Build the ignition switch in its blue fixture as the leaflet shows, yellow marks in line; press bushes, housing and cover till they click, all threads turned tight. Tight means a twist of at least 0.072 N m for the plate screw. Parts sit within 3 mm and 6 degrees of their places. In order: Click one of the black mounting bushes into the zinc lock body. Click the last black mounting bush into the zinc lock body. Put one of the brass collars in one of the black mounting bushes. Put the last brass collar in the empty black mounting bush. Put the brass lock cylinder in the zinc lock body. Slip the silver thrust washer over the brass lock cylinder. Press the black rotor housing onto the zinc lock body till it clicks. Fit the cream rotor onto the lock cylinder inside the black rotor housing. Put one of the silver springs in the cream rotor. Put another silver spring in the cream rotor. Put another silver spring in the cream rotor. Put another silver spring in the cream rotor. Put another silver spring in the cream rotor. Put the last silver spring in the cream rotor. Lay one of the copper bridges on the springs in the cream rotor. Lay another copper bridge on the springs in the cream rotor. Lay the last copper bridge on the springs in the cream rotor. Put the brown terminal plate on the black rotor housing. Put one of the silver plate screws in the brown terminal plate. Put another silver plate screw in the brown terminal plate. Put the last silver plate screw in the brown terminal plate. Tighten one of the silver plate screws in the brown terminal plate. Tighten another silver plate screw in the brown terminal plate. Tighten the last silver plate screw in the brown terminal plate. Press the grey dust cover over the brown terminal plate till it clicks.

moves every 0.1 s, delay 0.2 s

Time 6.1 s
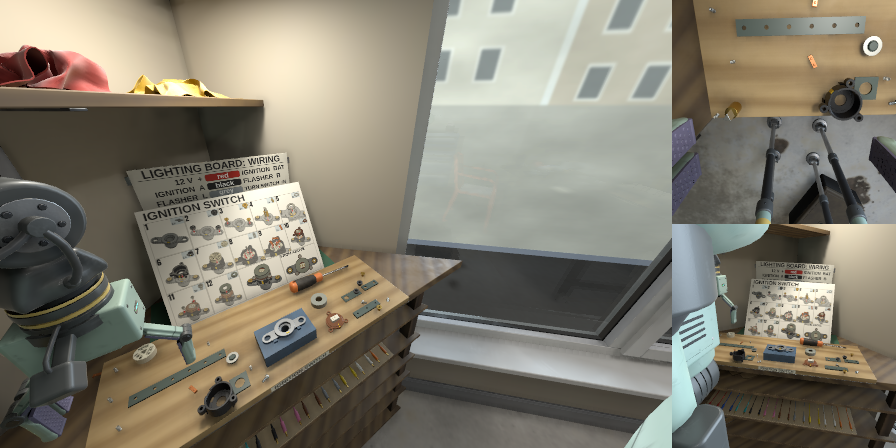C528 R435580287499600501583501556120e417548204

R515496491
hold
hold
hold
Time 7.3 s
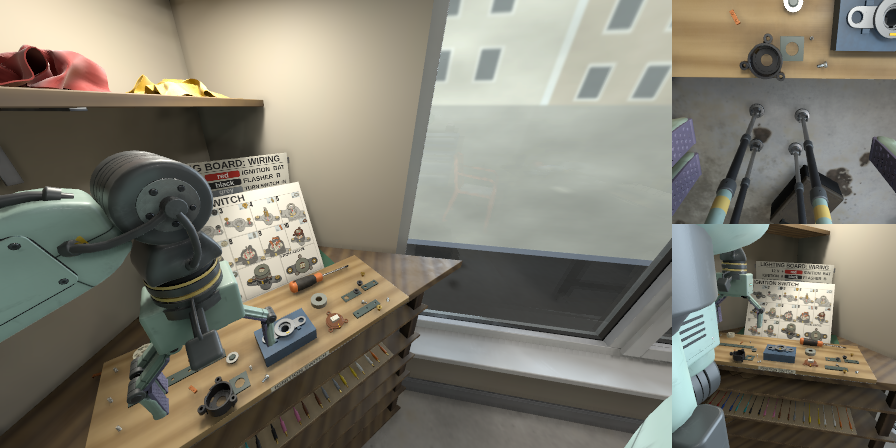C528 R463578295500600499582501558120e413542221

R537500527e500504564
R527500520e504500543
R514500510
R505499503
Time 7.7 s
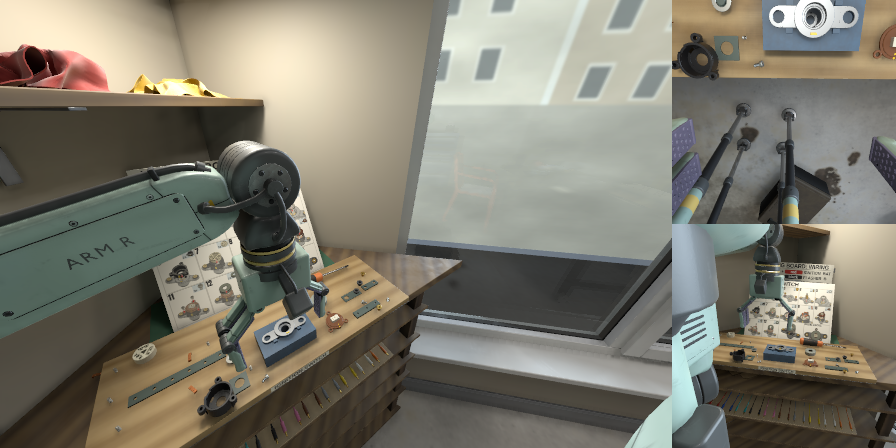C528 R480577307500600499582501558120e413540249

hold
hold
R510500508e501506521
R523500517e507505541
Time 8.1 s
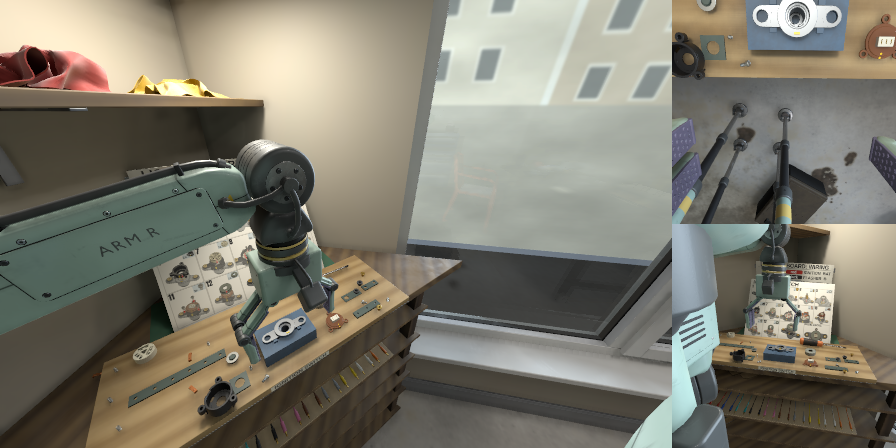C528 R483577308500600500582500558120e414539254

R539501528e518502560
R549501535e529499568
R556500539e538499571
R557500540e543505570
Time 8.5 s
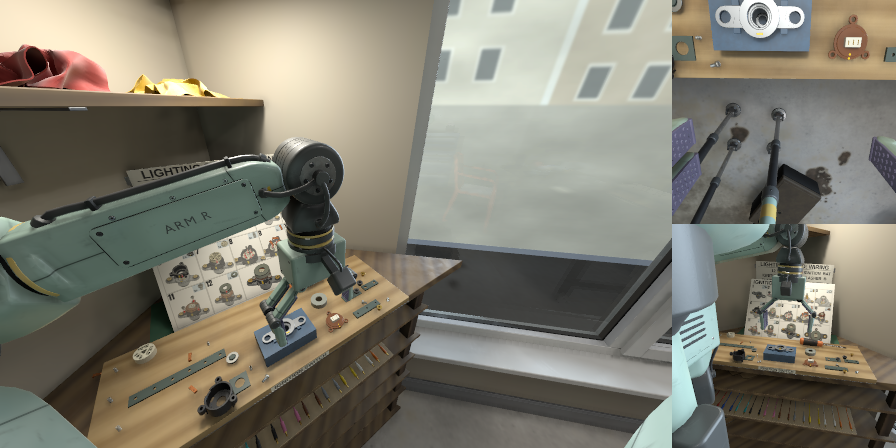C528 R494577316500600499582500558120e417540269

R557500539e547503559
R555501538e548499547
R545500532e542505539
R534500524e532510531
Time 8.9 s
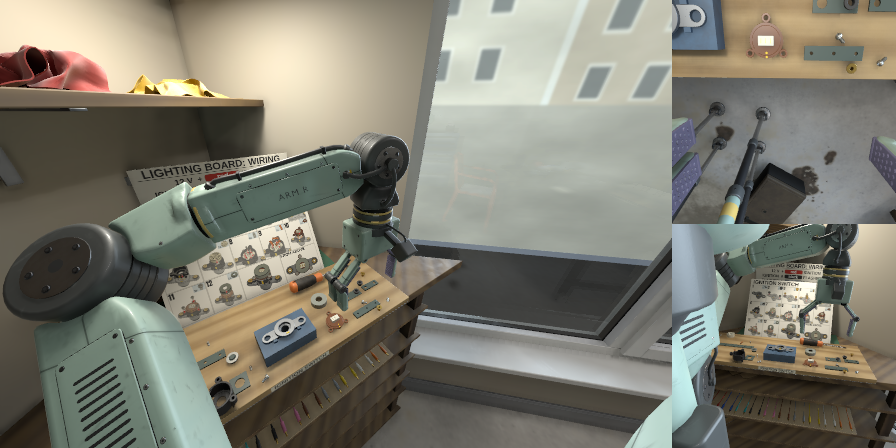C528 R517577332500600499582501558120e434541297

R518501513e517508516
R506500505
hold
hold
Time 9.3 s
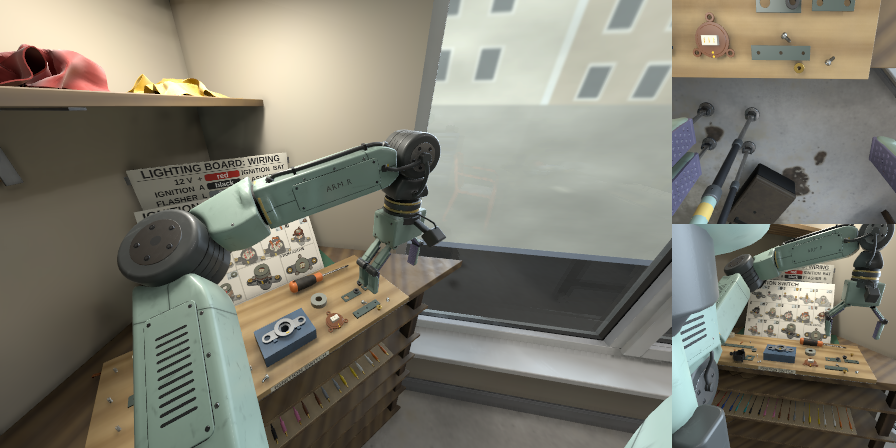C528 R529578341500600499582501558120e448543309

hold
hold
R500501500500500500460
R500504500500500500460
R500509500500500500460
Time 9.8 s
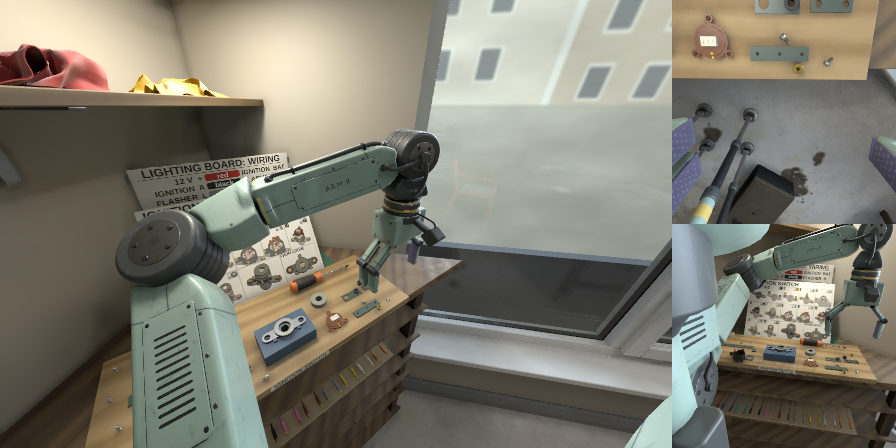C528 R528577341500600500582500558120e448543309

R500514500
R499518501
R498520503500502500500
R495523508500507500460
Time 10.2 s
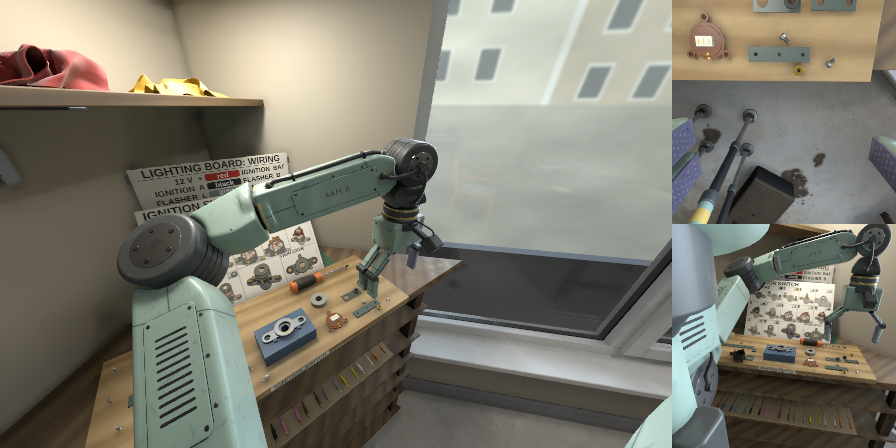C528 R528582341500600500582500558119e447544310

R491523515500513500460
R487523523500518500460
R484523528500523500460e493521505
R482524531500526500460
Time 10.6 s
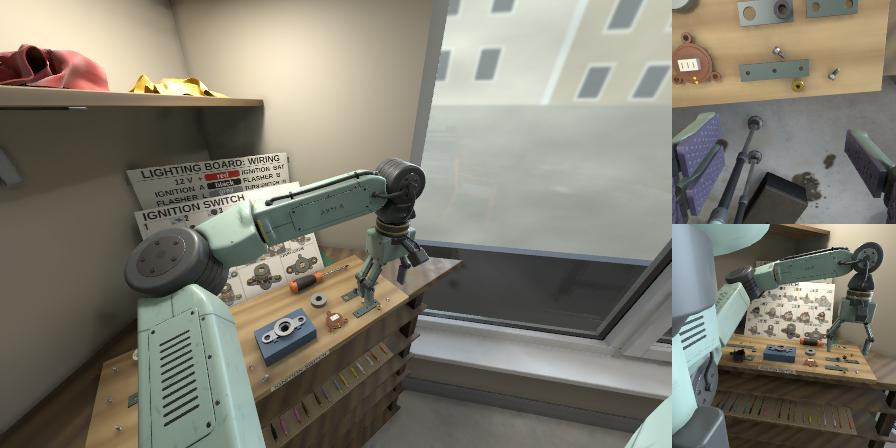C528 R526591345500600500588500547087e445551311

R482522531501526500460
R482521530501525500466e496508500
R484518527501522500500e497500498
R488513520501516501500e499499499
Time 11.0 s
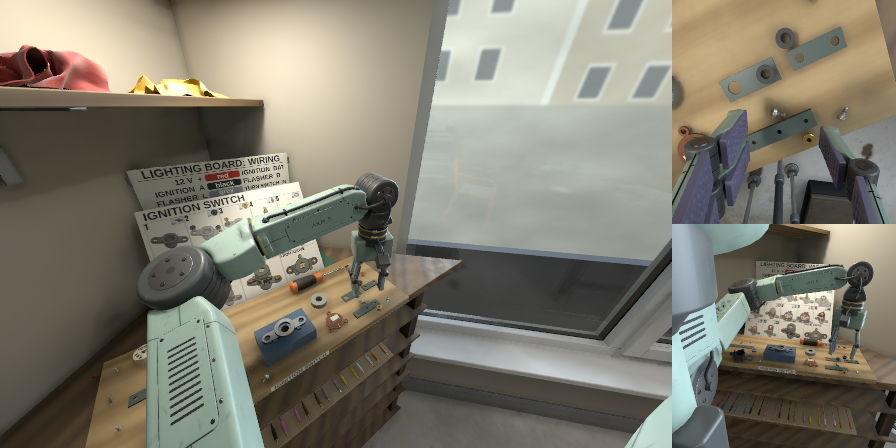C528 R519600357500600500599500513051e443560314

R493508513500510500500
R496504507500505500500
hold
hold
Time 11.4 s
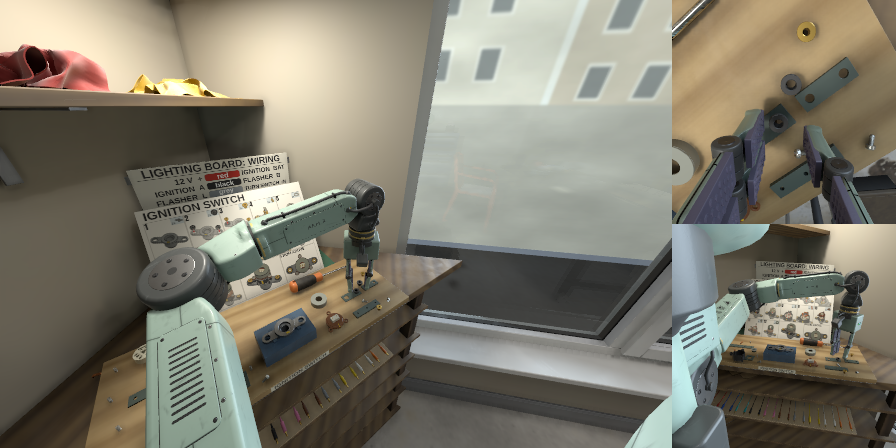C528 R514605365500600499600500492030e442561314

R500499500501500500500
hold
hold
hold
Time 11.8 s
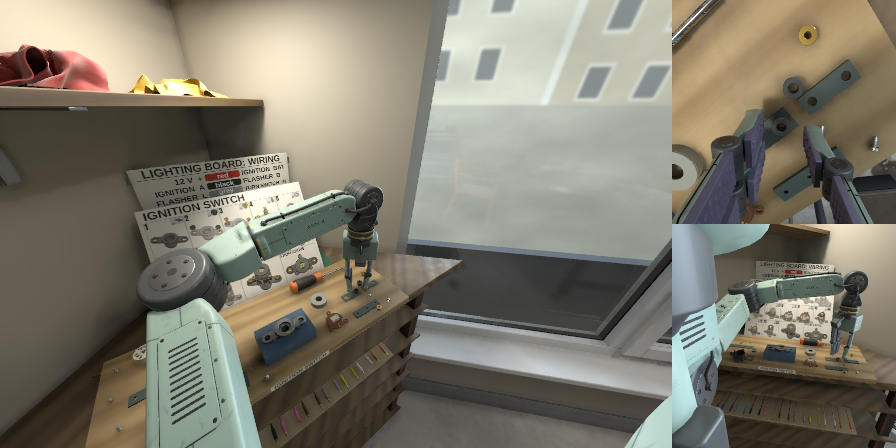C528 R514605365500600500600500491030e442562314

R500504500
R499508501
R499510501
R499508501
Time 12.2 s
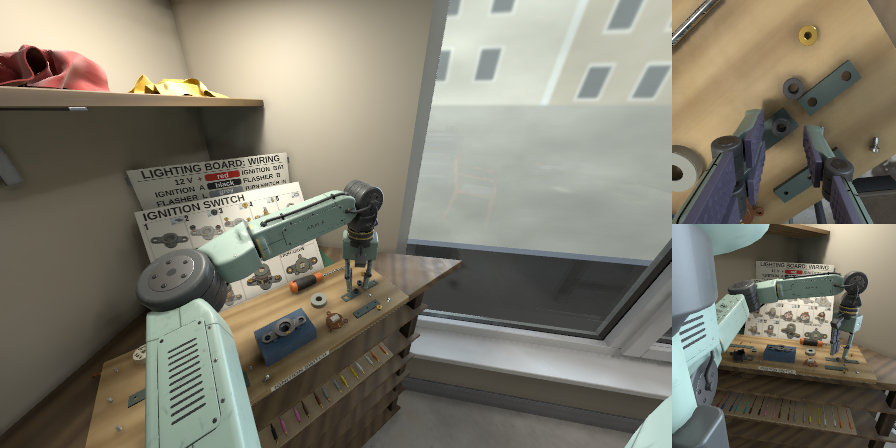C528 R514606365500600500600500491030e442562314

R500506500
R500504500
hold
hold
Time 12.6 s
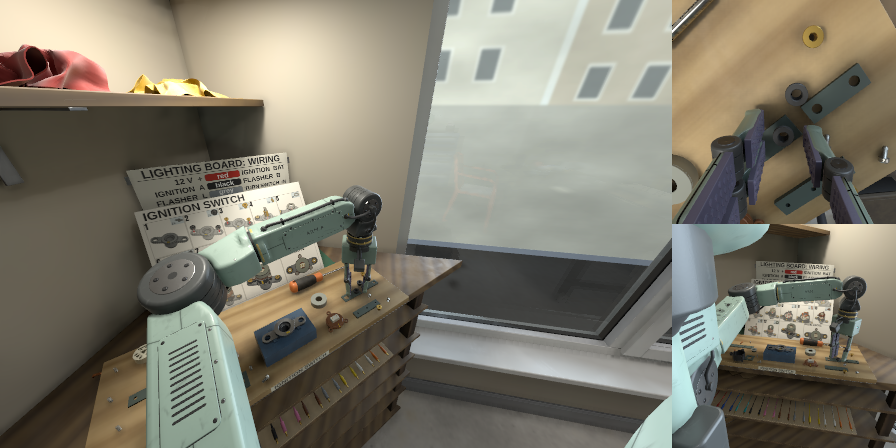C528 R514609366500600500600500491030e441564314

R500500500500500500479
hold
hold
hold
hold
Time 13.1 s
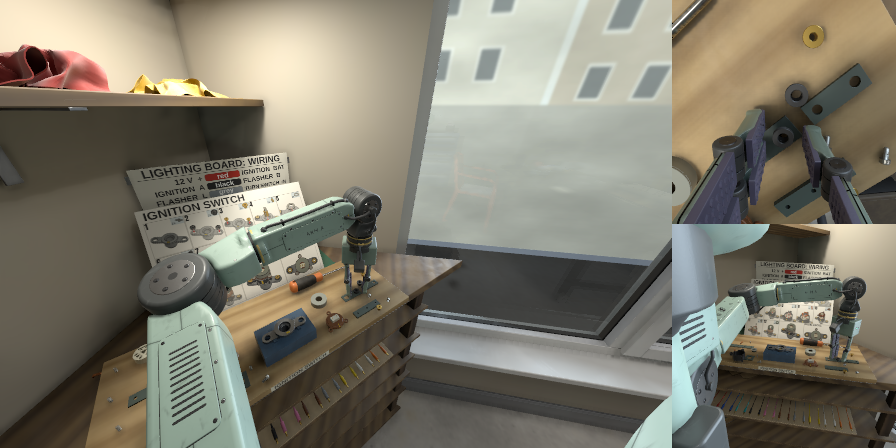C528 R514610366500600500600500491026e441564314

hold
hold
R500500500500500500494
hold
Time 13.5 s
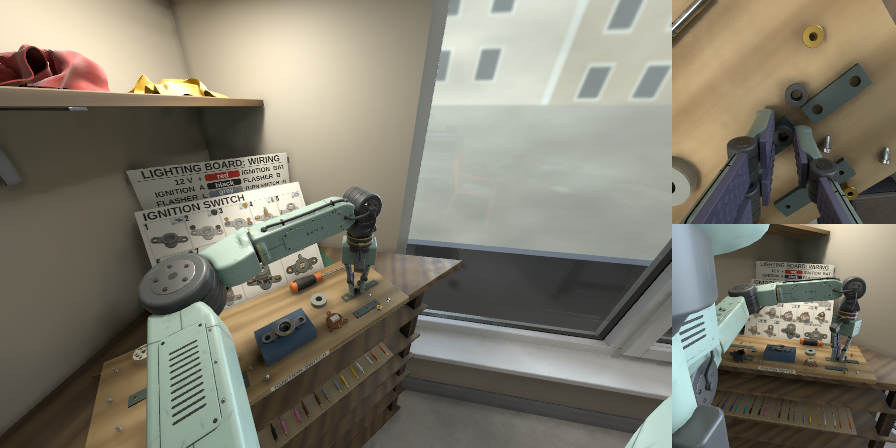C528 R514610366500600500600500491014e441564314

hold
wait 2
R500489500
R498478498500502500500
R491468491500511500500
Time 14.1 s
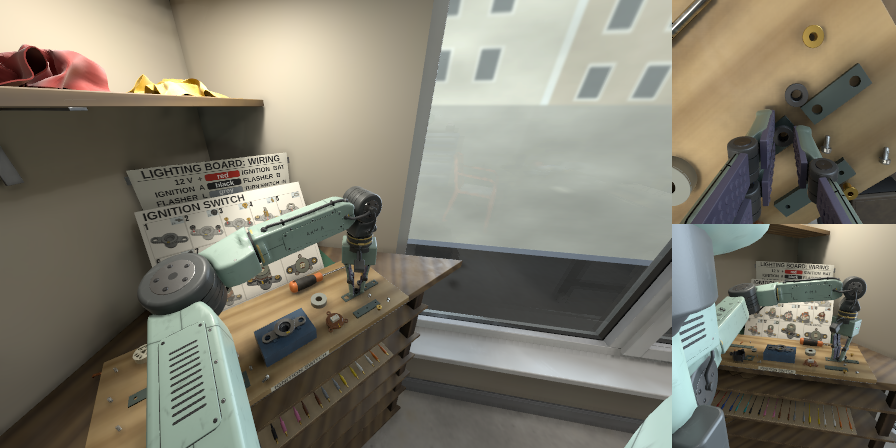C528 R514610366500600500600500491014e441564314

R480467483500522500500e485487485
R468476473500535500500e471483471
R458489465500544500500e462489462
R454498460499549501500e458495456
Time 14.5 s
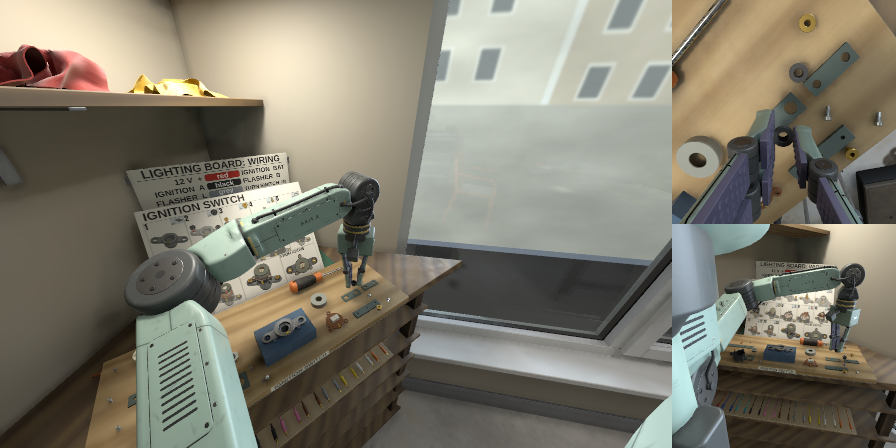C528 R508597361500600501596500471014e435558307

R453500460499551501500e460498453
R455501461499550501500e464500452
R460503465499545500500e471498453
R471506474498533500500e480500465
